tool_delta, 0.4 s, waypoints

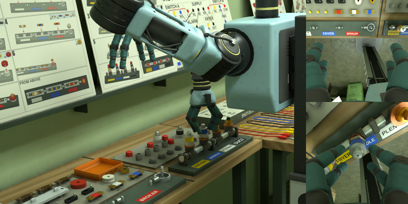R 149 492 1663, 3 100 -8, 95 0 32, 39, tips 18 -28 131, 19 28 131, -19 27 131, -19 -28 131. L -67 209 1403, 0 100 0, 60 0 80, 112, tips 19 66 131, 19 -66 131, -19 -66 131, -19 66 131. Base. Camera 597, -1 23 97, 100 5 0

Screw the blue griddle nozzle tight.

R500500500500500500487t500510500i500496500m500491501r500510500 B500500500
